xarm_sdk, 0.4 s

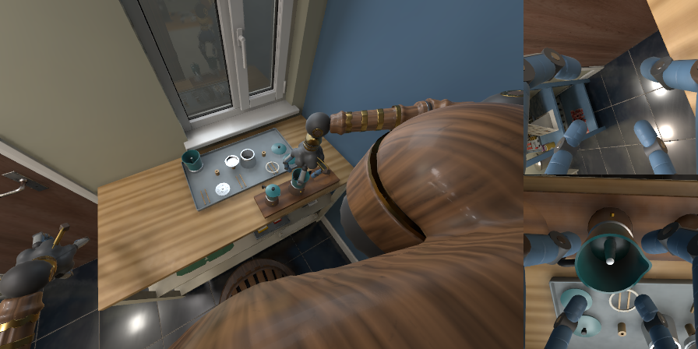R 408 -420 180, 0 0 -100, 70 71 0, 90, tips 0 -55 179, 55 1 179, 0 55 179, -55 0 179. L 560 577 155, 59 40 -70, 28 -92 -29, 90, tips 0 55 179, 54 0 179, 0 -55 179, -54 0 179. Base. Head -29 57. Camera 95 -34 859, 48 -26 -83, -48 -88 0
right.set_servo_cartesian([408.2, -419.8, 180.4, 179.8, 0.1, 135.3])
right.set_gripper_position(391)
right.move_thumb(0.0, -54.7, 178.5)
right.move_index(55.5, 0.5, 179.0)
right.move_middle(0.3, 54.7, 178.6)
right.move_ring(-55.5, 0.5, 178.7)
left.set_servo_cartesian([560.3, 577.2, 154.6, -157.7, -40.4, 2.0])
left.set_gripper_position(391)
left.move_thumb(0.0, 54.9, 178.7)
left.move_index(54.4, 0.0, 178.6)
left.move_middle(0.0, -54.5, 178.7)
left.move_ring(-54.4, 0.0, 178.6)
base.move(0.0, 0.0, 0.0)
head.move(-28.7, 56.5)

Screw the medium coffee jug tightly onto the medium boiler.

right.set_servo_cartesian([407.9, -420.4, 180.0, 179.9, 0.1, 180.8])
right.set_gripper_position(394)
right.move_thumb(0.0, -54.5, 178.7)
right.move_index(54.9, 0.5, 179.1)
right.move_middle(0.3, 54.7, 178.8)
right.move_ring(-55.8, 0.4, 178.7)
left.set_servo_cartesian([560.2, 577.2, 154.6, -157.8, -40.3, 2.1])
left.move_index(54.2, 0.0, 178.2)
left.move_middle(0.0, -54.3, 179.1)
left.move_ring(-54.1, 0.0, 178.2)
base.move(0.1, 0.0, 0.0)
